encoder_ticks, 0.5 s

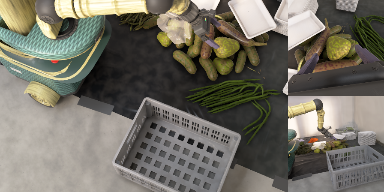R joints -14 73 34 101 43 -52 127, 586 329 146, 68 13 -72, 29 -95 10, 110. Torso joints 65. Camera 792 -620 1578, -23 36 -90, 90 43 -7
1884,2878,2439,3195,2535,1454,3488,110,65

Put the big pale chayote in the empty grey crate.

1875,2926,2421,3082,2546,1510,3437,110,65
